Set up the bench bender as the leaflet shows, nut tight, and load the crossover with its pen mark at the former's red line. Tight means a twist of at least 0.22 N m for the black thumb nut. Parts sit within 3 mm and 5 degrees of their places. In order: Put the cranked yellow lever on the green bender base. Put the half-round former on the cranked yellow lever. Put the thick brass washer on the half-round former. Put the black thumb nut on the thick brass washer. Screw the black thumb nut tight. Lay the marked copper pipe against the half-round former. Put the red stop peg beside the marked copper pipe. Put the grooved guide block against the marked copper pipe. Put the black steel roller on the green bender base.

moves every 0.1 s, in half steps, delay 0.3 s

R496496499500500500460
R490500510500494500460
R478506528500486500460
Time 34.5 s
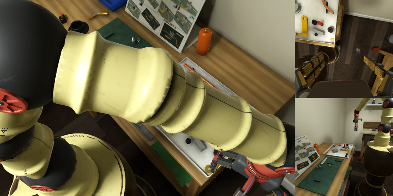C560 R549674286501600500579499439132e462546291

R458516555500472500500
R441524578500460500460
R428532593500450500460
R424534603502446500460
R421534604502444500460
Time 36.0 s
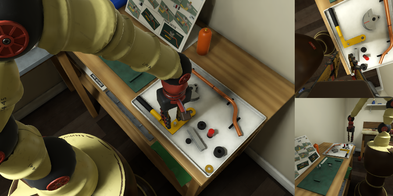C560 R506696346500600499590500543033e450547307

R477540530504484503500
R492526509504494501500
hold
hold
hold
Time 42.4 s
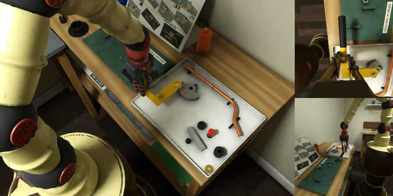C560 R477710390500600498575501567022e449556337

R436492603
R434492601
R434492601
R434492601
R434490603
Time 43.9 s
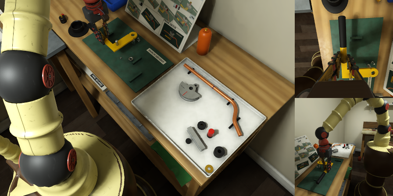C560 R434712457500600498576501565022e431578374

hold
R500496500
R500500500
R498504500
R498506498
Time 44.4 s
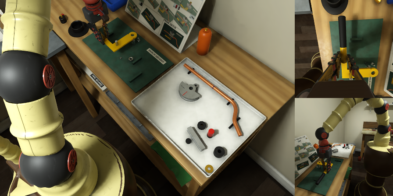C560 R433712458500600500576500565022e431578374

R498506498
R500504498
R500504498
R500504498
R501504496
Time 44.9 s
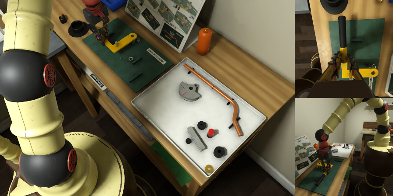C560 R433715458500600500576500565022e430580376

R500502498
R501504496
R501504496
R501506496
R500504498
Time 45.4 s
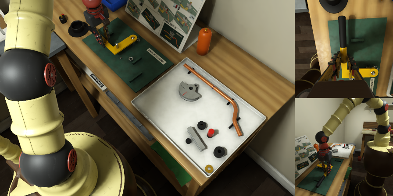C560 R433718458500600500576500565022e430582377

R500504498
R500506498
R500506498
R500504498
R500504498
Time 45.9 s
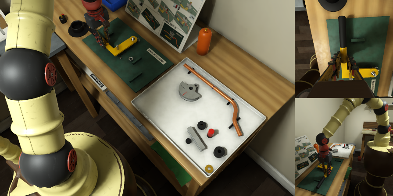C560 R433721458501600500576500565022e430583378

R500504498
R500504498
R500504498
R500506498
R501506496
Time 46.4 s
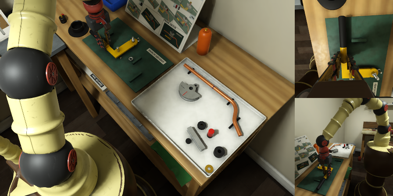C560 R433724458500600500576500565022e431585379

R500502498
R500498498
hold
hold
R500496498500500500540
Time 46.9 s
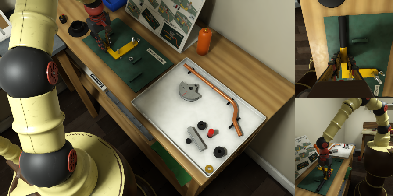C560 R433727458500600500576500565022e431587380

R500496498500500500540
R501494496500498500540
R501492496500498500540
R501490496500498500540
R501488496498500500540
R499474496498500500540
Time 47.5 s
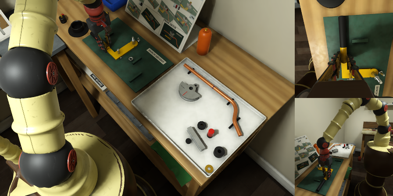C560 R433727458500600501576500565022e431587380

R501452496500500500540
R517430485500500500537
R539424467
R570442447500498502500
R597470428
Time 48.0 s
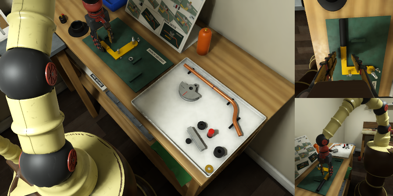C560 R434719458500600500576500565064e431581376

R611490417
R613494417500498498500
R613494417
R612494415498498498500
R614494415498498500500
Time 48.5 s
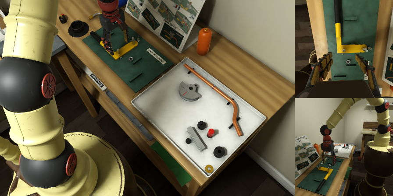C560 R454711443499600500575500566083e440572367

R614494415
R615496416
R614496415498498498500
R615494416
R614494415498498498500
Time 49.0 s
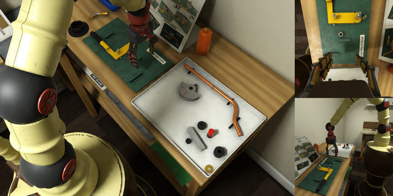C560 R483711423499600501574500567083e453567355

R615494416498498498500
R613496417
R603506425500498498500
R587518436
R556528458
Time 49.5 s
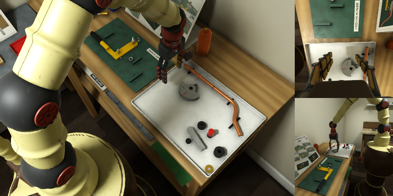C560 R511710402499600500573500568083e466565345

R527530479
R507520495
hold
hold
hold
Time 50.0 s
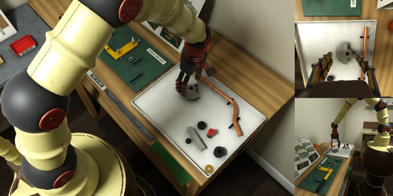C560 R527716391499600501572500569083e477568341

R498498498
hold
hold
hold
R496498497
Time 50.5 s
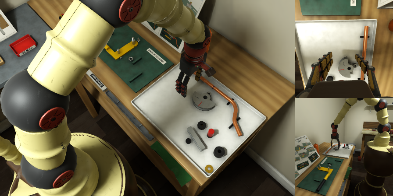C560 R527716391500600500572500569083e477569341

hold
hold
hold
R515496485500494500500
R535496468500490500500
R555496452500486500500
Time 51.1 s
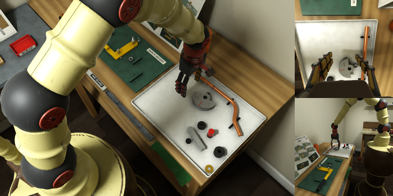C560 R527717391500600500572500569083e477569341

R560498447500484500500
R552496454500486500500
R537496467500490500500
R518496483
hold
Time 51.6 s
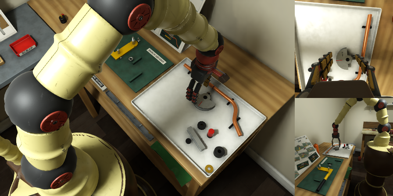C560 R537717382500600500565500576083e482570338

hold
hold
hold
hold
hold
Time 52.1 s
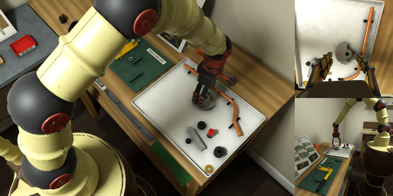C560 R541716379500600500563500578083e484570335

R498496500
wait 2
R498510498
R496524497
R496532497
R498526500
R498520498
R498516498
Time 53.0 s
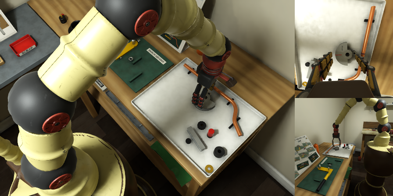C560 R541719379500600500563500578083e485572336

R498510498
hold
hold
hold
R498496500500500500460
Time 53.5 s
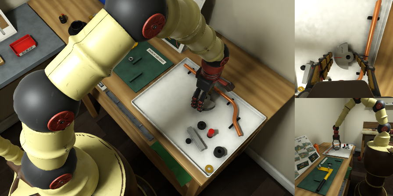C560 R541725379500600500563500578083e487575338

R498496500500500500460
R500496500500500500460
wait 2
R498496498500500498460
R498496498500500498460
R498496500500500500490
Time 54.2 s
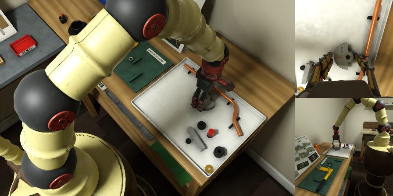C560 R541725379500600500563500578079e487575338

R498498500500500500490
R498498500500500500490
hold
hold
R498484500
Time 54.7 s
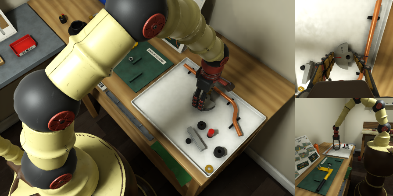C560 R541725379500600500563500578071e487575338

R498460500
R495432503
R491414506
R473420523
R451442549500502500500
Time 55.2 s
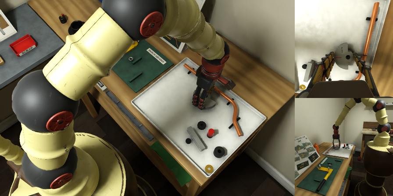C560 R541721379500600500563500578071e486573337

R430468573498504500500
R419484585500506500500
R417492587500506500500
R415494585502506502500
R415496585502504502500
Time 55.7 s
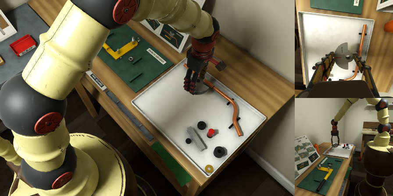C560 R530707390501600499564500577071e476565337

R417496585502504500500
R417496585502506500500
R417494585502506500500
R417494585502506502500
R417494585502504502500
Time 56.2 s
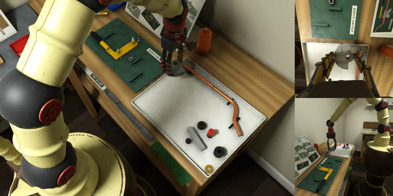C560 R509706412501600499568500574071e466566347

R419494585502506500500
R419496585502506500500
R417494585502506500500
R417494585502504500500
R420496581502504500500
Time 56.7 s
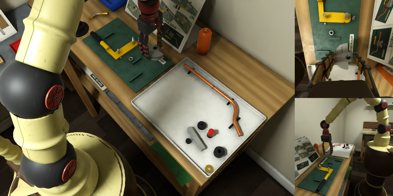C560 R486706437501600499572500569071e455571361

R425500578502504502500
R437504567502504502500
R456514546502504500500
R477514522
hold
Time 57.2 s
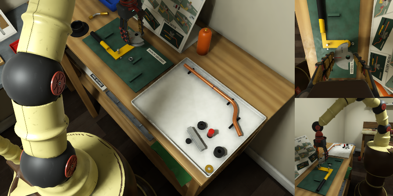C560 R468707456500600499574500567071e448576370

R500496498
hold
hold
hold
hold
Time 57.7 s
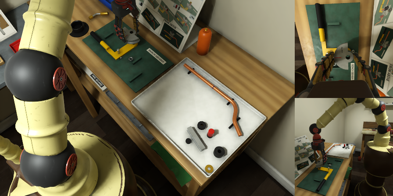C560 R463709461500600500575500566071e445580375

R501494494
R503494495
hold
hold
hold
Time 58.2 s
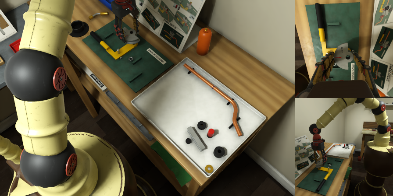C560 R463710460501600500575500566071e445581375

R501496496
R501500496
R501506496
R501508496
R500508498
R500506498
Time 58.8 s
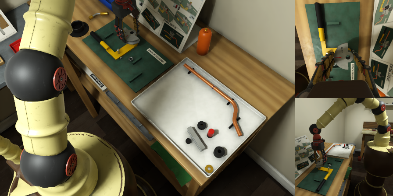C560 R464710460500600500575500566071e445581375

R500506498
R501506496
R499506496
R499506496
R500506498
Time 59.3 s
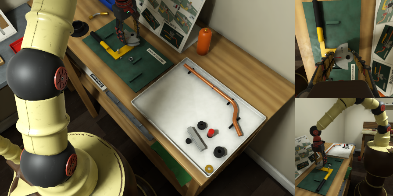C560 R464713460500600500575500566071e445583376

R500508498
R501508496
R501508496
R501506496
R500506498
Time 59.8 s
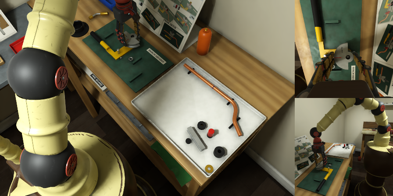C560 R464716460500600500575500566071e446584377

R500506498
R500508498
R500506498
R500506498
R500504498
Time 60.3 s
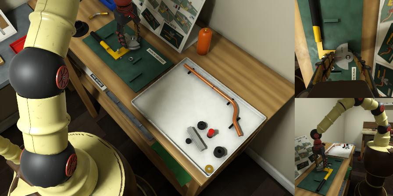C560 R464720460500600500575500566071e446586378

hold
hold
R500494498
hold
hold
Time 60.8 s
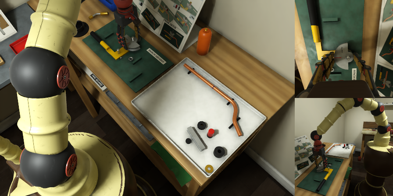C560 R464722460500600499575500566071e446587379

hold
R501494496
hold
hold
hold
R500496498500500500514
R500496498500500500512
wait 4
R499494494
R499474494500502500500
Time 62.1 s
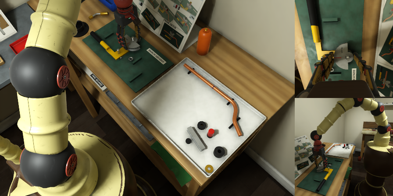C560 R464721461500600500575500566077e446587379

R504452489500504500500
R517436467502514500500
R532438435500526500500
R549458402500538500500
R561480384500546500500
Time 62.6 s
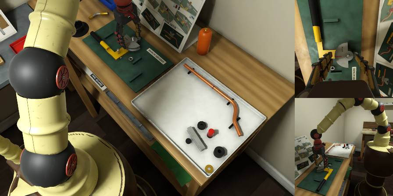C560 R464718460500600500576500565083e446584377

R565496373498550502500
R565498373498552500500
R563498372498552500500
R564498370498552500500
R566496371498552500500
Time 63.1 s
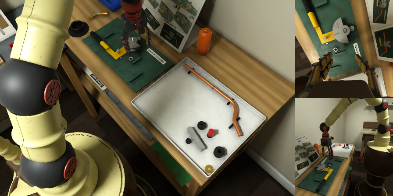C560 R476709437500600501593500537083e451570361

R566496371498550500500
R565496373498550500500
R565498373498552500500
R565498373498552500500
R565498373496552499500
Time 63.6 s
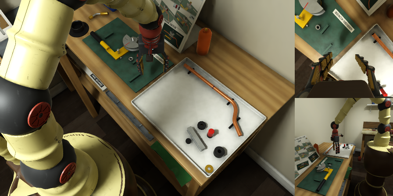C560 R492709405500600501600500492083e457562344

R566498371496552499500
R566498371496552497500
R567496373498550498500
R565498373498550498500
R565498373498552500500
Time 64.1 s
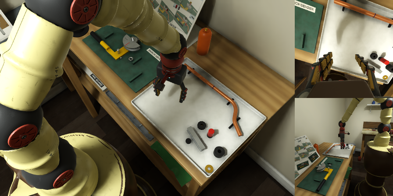C560 R509710373499600501586501449083e463558328

R565498373496552499500
R567498373496552499500
R565500375496550499500
R558508385496546499500
R551518402496540497500
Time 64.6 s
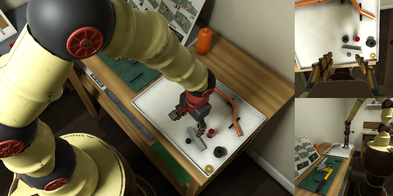C560 R525710341499600502556502417083e470556313

R533528437496526497500
R515530468496512497500
R502520492
hold
hold
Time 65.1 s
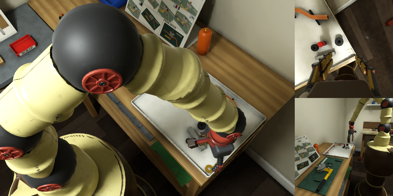C560 R539713315500600501522501402083e479559303

R498496498500500500500
hold
hold
R498502500500502500460
R498506502500504500460
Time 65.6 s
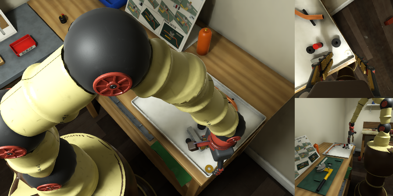C560 R539716314500600500521500402083e481561303

R496510499500506500460
R498510500500506500500
R496510497500506500500
R496510497500506498460
R496510499500506498460
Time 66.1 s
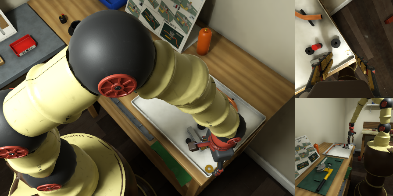C560 R539718314500600500519500402082e482562303

R496510499500506500467
R496512499500506500500
R496516499500506500500
R496520499
R498520500
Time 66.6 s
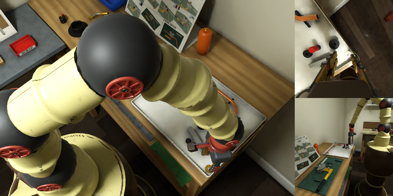C560 R539721314500600500513500401044e484564304

R498518500
R498512500
R498508500
R498504500
R495504503
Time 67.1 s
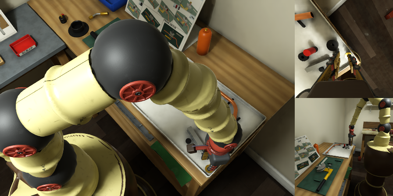C560 R539727314500600500511500401029e488567304

R494504507
R491504512
R488504518
R486504520
R486504518
